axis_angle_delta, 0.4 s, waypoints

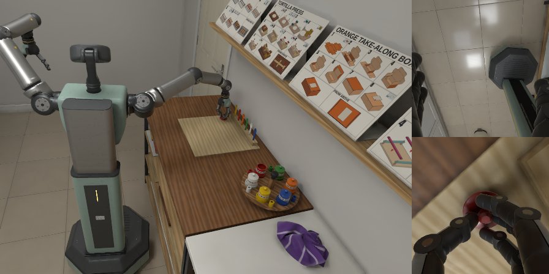R 446 -781 41, -2 -6 -100, -42 -91 6, 14, tips 0 -11 145, 23 4 147, 0 21 147, -23 4 147. L 490 414 319, 0 0 -100, 0 -100 0, 126, tips 0 76 145, 23 -74 147, 0 -74 147, -23 -74 147. Base. Camera -1278 -278 1104, 79 -18 -58, -14 -98 12

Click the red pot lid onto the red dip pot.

right position: -2.7 -0.6 3.7; rotation: -0.57 0.78 -0.25 0.3; gripper: 0.1; thumb: 0.0 1.0 -0.5; index: 0.0 -0.5 -0.2; middle: 0.0 -0.7 -0.2; ring: 0.0 -0.5 -0.2
left position: 0.0 -0.1 0.0
base: 0.1 0.0 0.0
